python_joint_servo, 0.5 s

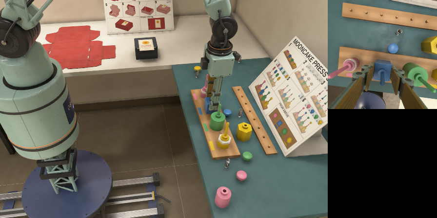R joints 8 44 113 0 24 -8, 733 -99 871, 0 0 -100, 0 -100 0, 45. Torso joints 155. Base. Camera 417 -946 1627, 10 73 -67, 99 -14 0
arm.servo_j([0.139, 0.763, 1.968, -0.002, 0.410, -0.134])
arm.gripper.move(0.045)
torso.move(0.155)
base.move(0.000, 0.000, 0.000)

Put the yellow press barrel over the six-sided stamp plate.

arm.servo_j([0.139, 0.761, 1.969, -0.002, 0.411, -0.134])
arm.gripper.move(0.060)
